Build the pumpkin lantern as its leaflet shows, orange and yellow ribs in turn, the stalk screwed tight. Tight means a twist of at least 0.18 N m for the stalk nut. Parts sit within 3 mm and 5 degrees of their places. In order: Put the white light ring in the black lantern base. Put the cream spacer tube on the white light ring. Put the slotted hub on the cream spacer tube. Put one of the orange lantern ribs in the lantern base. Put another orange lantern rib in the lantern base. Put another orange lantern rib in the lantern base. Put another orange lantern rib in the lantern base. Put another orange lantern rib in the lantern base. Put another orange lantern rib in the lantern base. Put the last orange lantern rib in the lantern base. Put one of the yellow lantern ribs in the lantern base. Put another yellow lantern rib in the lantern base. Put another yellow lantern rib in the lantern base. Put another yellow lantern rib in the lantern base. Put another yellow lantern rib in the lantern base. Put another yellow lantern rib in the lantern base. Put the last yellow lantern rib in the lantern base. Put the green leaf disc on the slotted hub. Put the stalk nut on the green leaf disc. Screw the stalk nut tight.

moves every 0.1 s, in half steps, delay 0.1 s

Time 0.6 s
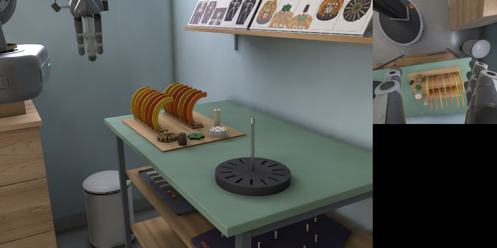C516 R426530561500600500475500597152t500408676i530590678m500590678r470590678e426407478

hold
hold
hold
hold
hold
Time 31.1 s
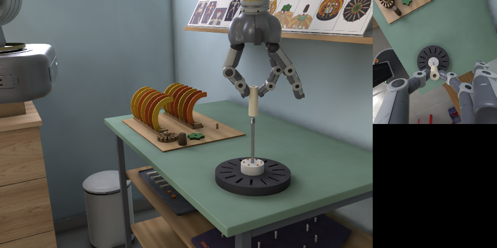C516 R537545471504598520600497494013t500480675i530603674m500517677r470597676e463410441

R498510501
R500510500
R500508500
R500504500
hold
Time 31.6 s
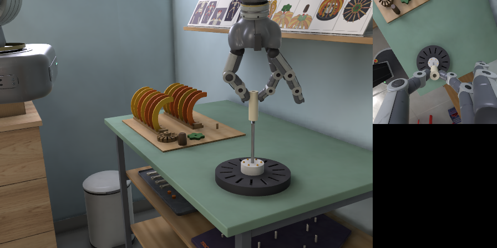C516 R537548471504598520600497494013t500480675i530603674m500517677r470597676e465412441

hold
R500518500
R500538500
R502562499
R502576499
R499578498
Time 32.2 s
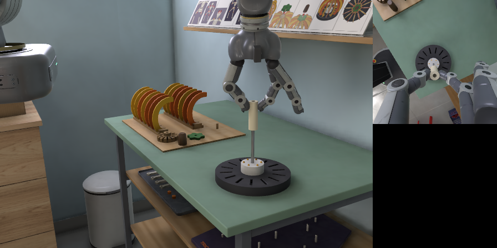C516 R537556471504598520600497494013t500480675i530603674m500517677r470597676e470415441

R500570500
R498554501
R498538501
R500524500
R500514500
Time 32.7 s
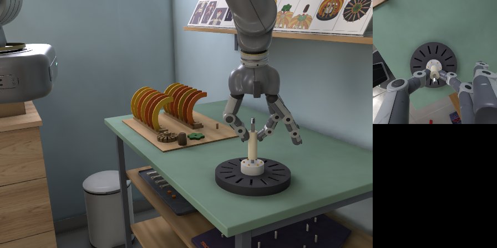C516 R537573471504598520600497494013t500480675i530603674m500517677r470597676e479425441

R499506498499500498500
hold
hold
hold
Rt500519492i500504497m500471486
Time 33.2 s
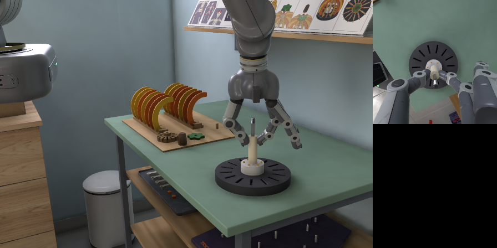C516 R537575470504598520600497494013t500480675i530603674m500517677r470597676e480426441

Rt500507498i500502499m500489497
Rt500499500i500501500m500501500
Rt500498500m500502500
Rt500497500m500502499
Rt500496499i500499500m500503499
Rt500488500i500511493m500511500r500513492
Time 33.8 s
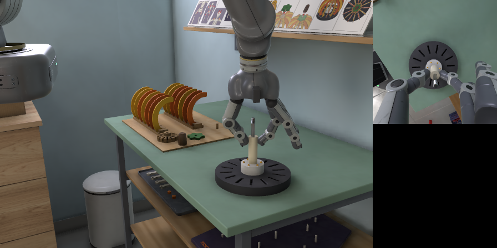C516 R537575470504598520600497494020t500477675i530602674m500520678r470597676e480426441

Rt500491500i500514490r500517490
Ri500513491r500516490
R500498500t500497500i500510492m500504500r500516489
R499488498t500493501i500510492m500507500r500511491
R499476496r500508493
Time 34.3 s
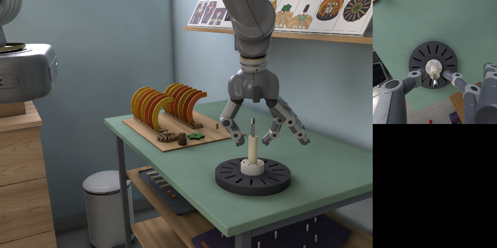C516 R537575470504598520600497494040t500468675i530617664m500531678r470616664e480425441

R499468496t500495500
R497464502t500497500r500502498
R491466526498498501500i500501499
R485472552497496500500
R473478580496494501500r500501500
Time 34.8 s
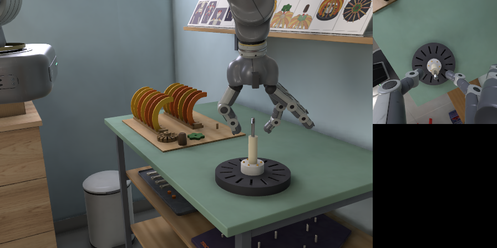C516 R536566472504598519600497494052t500461676i530624657m500537678r470624657e475420443

R461482598494492502500
R453488607494490502500
R445496610493488500500
R438500607491488501500
R434502605491488501500
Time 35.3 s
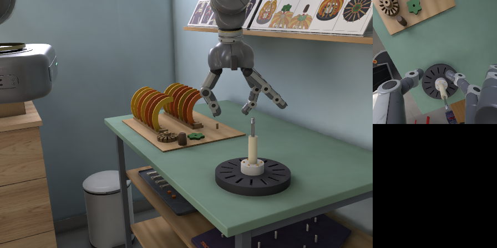C516 R523562501502599514600497504052t500461676i530623658m500537678r470625657e465418464

R432506601493486500500
R428508599493486500500
R423512596491488501500
R422518594491488501500
R418524589493488500500
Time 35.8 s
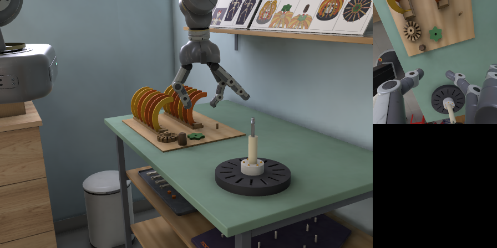C516 R506564526500600506599499515052t500461676i530623658m500537678r470625657e457420479

R418530582494488499500
R423536568494490499500
R435544553496494498500
R457552533497496500500
R477552516
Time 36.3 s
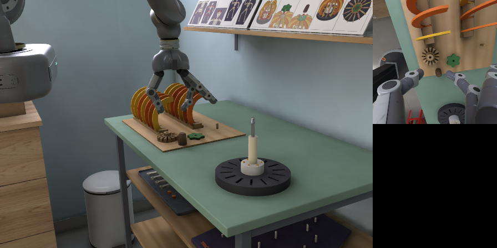C516 R485574547500600500597500524052t500461676i530623658m500537678r470625657e447428497

R492540506
R497526500
R499514498
R500508500
hold
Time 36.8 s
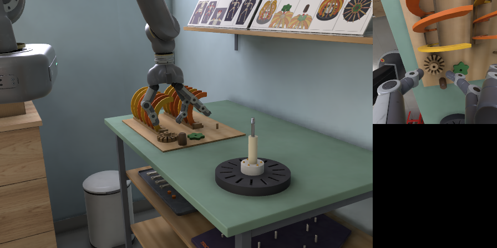C516 R482583549500600499597500525052t500461676i530623658m500537678r470625657e448434502

hold
hold
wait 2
R500514500
R500530500503498500500
R500536500
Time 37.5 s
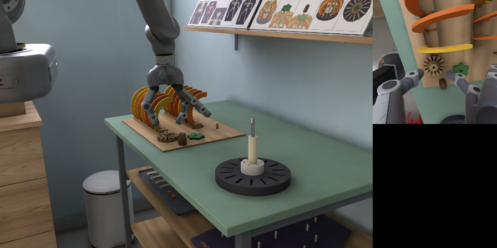C516 R482586549500600500597500525052t500461676i530623658m500537678r470625657e450436503

R503532500
R502524499
R500514500
hold
hold
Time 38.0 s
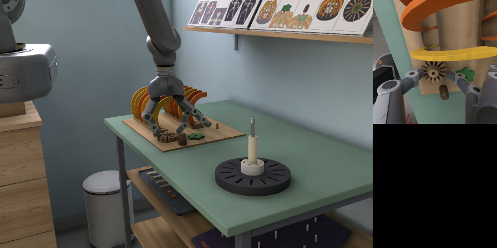C516 R482593549500600501597500526052t500461676i530623658m500537678r470625657e452440505

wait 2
Rt500505500m500495500
hold
Rt500505500m500495500
Rt500505500m500495500
Rt500505500m500495500
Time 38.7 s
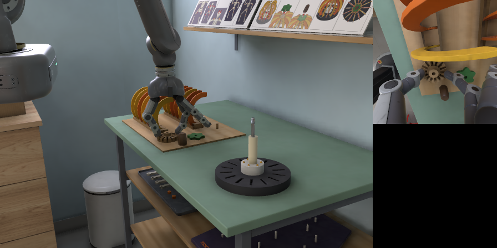C516 R482593549500600501597500526044t500465676i530623658m500532678r470625657e452440505

Rt500505500m500499500
Rt500503499i500501499m500495498r500499501
Rt500509497i500498502m500486496r500496503
R502498499t500514496i500494505m500477493r500493506
R502486499t500515495i500491507m500476492r500493506
R502472496i500491507r500492506
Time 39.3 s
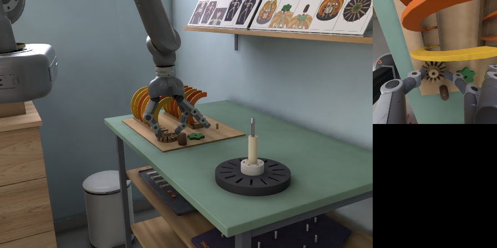C516 R482592549500600501597500526042t500467676i530620661m500532678r470621660e452440505

R510456486i500494504r500492506
R524442471i500498502r500492506
R542434449500498500500r500492505
R555430432500496500500i500501499r500493505
R563434419498494501500i500499501
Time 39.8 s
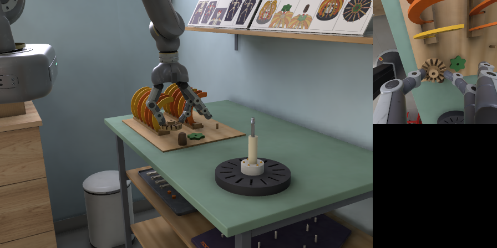C516 R487580542501600501596499527042t500467676i530608670m500532678r470609669e452430496

R566440412498490501500i500496502r500497502
R568444409498488501500r500502499
R569446407497486500500
R568450406497486500500i500496502r500502499
R568452406498486501500i500495502
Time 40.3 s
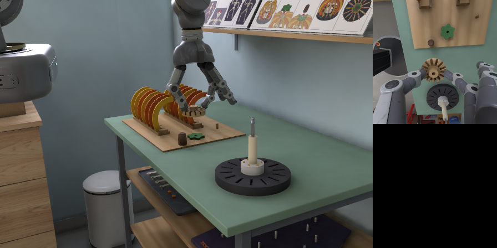C516 R507561516501600501593499537041t500467676i530604672m500532678r470607671e458416473

R569456403498488501500i500495502r500500499
R570458402500490500500i500496502
R569462403500494500500i500495502
R567466404
R560476411498500501500
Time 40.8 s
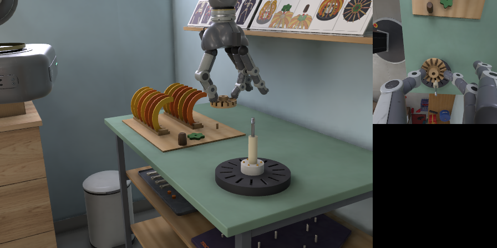C516 R524551491501600501589499546041t500467676i530597675m500532678r470602674e461412459

R552484424
R540496442
R529506458
R516514477
R506518491
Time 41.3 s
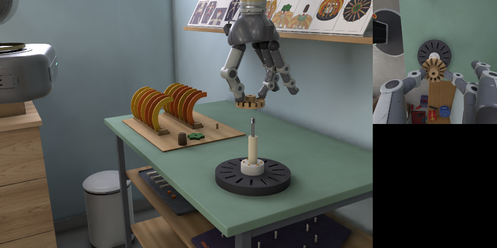C516 R537548472500600501589500546041t500467676i530594676m500532678r470602674e466414450

R500514500
R500508500
hold
R500500500
hold
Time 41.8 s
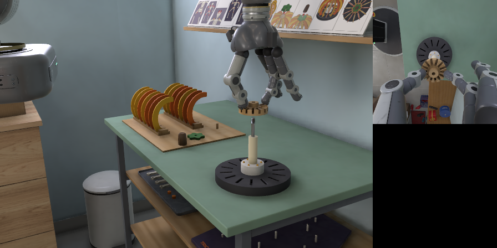C516 R538551471500600500589500546041t500467676i530594676m500532678r470602674e467415450

hold
hold
R500504500502500499500
R498508501503498500500
R498510501
R500510500503500500500
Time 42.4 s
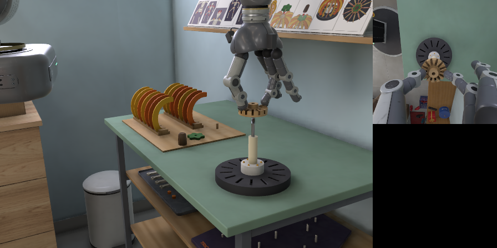C516 R537552472500600502589499546041t500467676i530594676m500532678r470602674e468415450

R500508500
R500508497
R500510500
R500510500
R500510500
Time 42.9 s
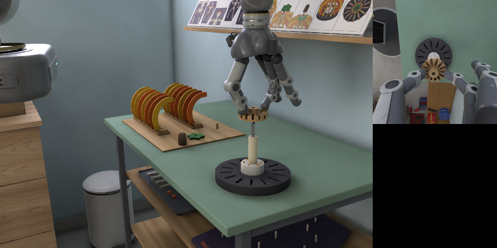C516 R538554472500600503589499546042t500467676i530594676m500532678r470602674e469417450

R498510501
R500506500
hold
hold
hold
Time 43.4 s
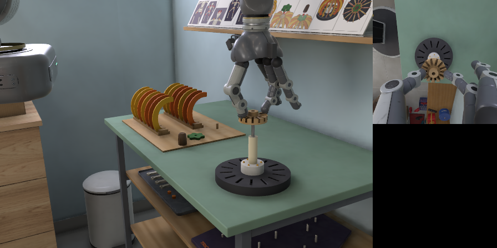C516 R538556472500600503589499546042t500467676i530594676m500532678r470602674e470417450

R500518500
R500536500
R501540502
R501534502
R498524501
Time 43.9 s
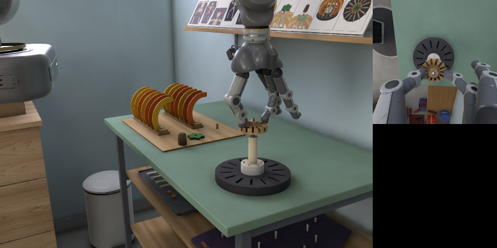C516 R538564472499600502589499546042t500467676i530594676m500532678r470602674e474421451

R498514501
hold
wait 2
Rt500513496i500503499m500479493r500503498
Rt500506498i500514493m500489497r500513492
Rt500497500i500519489m500501499r500520485
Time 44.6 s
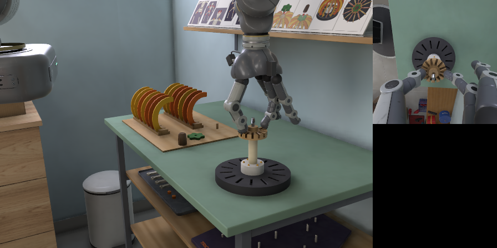C516 R538566472500600503589499546042t500467676i530596676m500532678r470601674e475422451

R500498500t500494500i500521487m500506500r500518487
R500488500t500493500i500518487m500507500
R502476499t500495500i500512491
R500468500m500502500r500505496
R500470500r500505496
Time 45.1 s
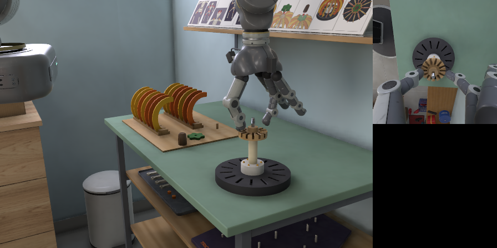C516 R538563472500600503589499546053t500461676i530622659m500537678r470620661e474421451

R500482500
hold
hold
hold
R500486500t500504500m500496500
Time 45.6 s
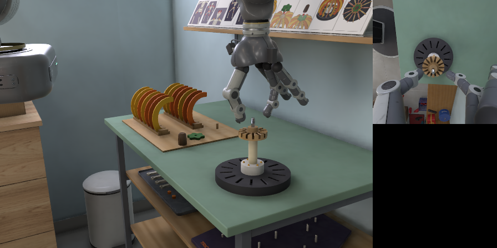C516 R538559472500600503589499546054t500460676i530625657m500538678r470624657e472419450

R498474504t500512500m500488500
R489468520502506499500m500488500
R480466541503514500500t500512500m500488500
R468470566503522500500t500512500m500488500
R458478590504528499500t500502500m500496499
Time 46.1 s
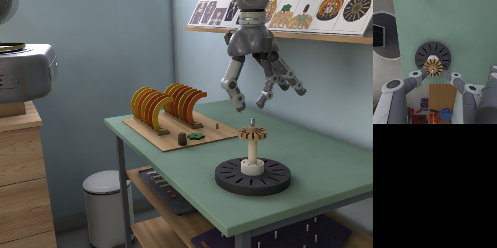C516 R536552476500600504591498542031t500471676i530625657m500525678r470625657e467415451

R453486604505536497500t500510497i500496503m500484494r500496503
R451490608505542497500t500505500i500499500m500497500r500500499
R449494609507546495500t500509497i500498502m500488496r500498502
R450498610509548491500t500500501i500503498m500504503r500503498
R452502609510550490500t500504499i500500501m500495499r500500501
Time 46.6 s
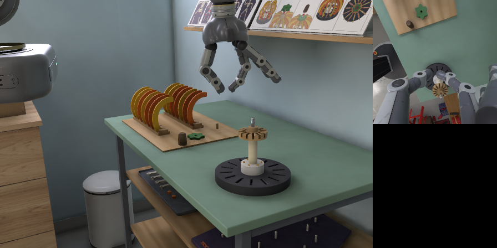C516 R522548507507599508600493501004t500483674i530623658m500511675r470624658e454411468

R454502605512552489500t500498502i500501499m500506503r500501499
R456504601512550489500
R457504599512548489500
R460506599513548491500
R461508601513546491500
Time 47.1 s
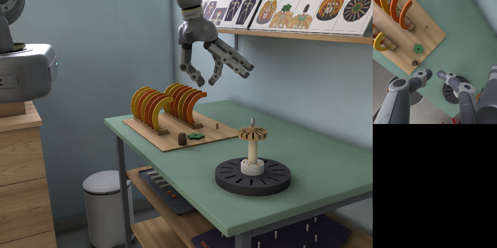C516 R511549533519597512590487458011t500482676i530624657m500516678r470625657e442413482

R460510604513546491500
R458514610513548491500
R459516612510546490500
R460520611509540491500
R467524603507534493500
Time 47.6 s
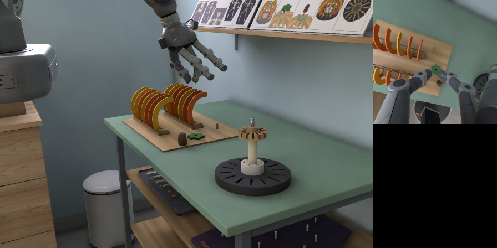C516 R500553566533594510558488420012t500481676i530625657m500516678r470625657e418428508

R476528590505526494500
R486532571504518495500
R498538546503510498500
R507536524503504498500
R510528508
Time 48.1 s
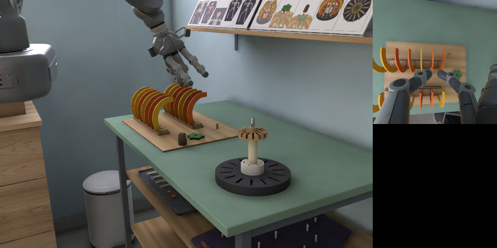C516 R495561585538592506541489410012t500481676i530625657m500516678r470625657e412444519

R508518501
R504510499
R503504500
hold
hold
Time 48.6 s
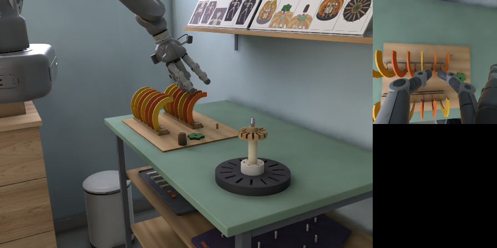C516 R497566586539592507541490409012t500481676i530625657m500516678r470625657e414448521

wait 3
R506510498
R512522499
R513526501
R511524502
R507516500
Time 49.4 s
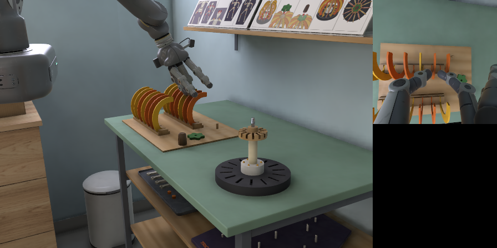C516 R499569586539592507541489409012t500481676i530625657m500516678r470625657e415451522

R504510499
hold
hold
hold
Rt500504500m500496500
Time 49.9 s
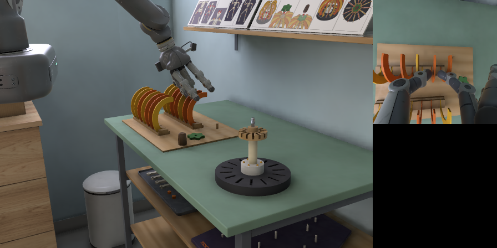C516 R500572587539592507541490409012t500481676i530625657m500516678r470625657e417453523

R500500500t500505500m500495500
Rt500505500m500495500
Rt500505500m500495500
Rt500505500m500495500
Rt500501499m500498499
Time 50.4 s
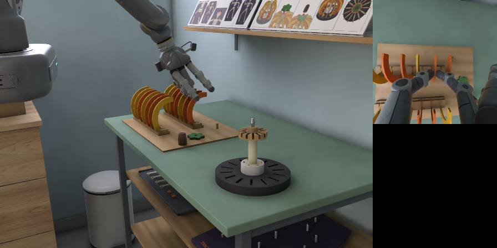C516 R500572587539592507541490409001t500486676i530625657m500511679r470625657e417453523

Rt500503498i500497502m500494497r500497503
Rt500506497i500493506m500489495r500493506
R499498498i500493506r500493506
R499486498i500492506r500492506
R502472499i500492506r500492506
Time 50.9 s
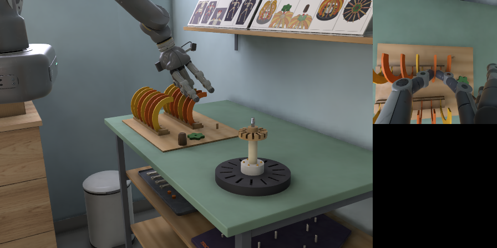C516 R500572586539592507541490409000t500487676i530619662m500510678r470619662e417453523

R502460499i500492506r500492506
R499450496i500492505r500492505
R495432493500496500500i500492505r500492505
R494414485500492500500i500492505r500493504
R489400466500488500500i500492505r500492504
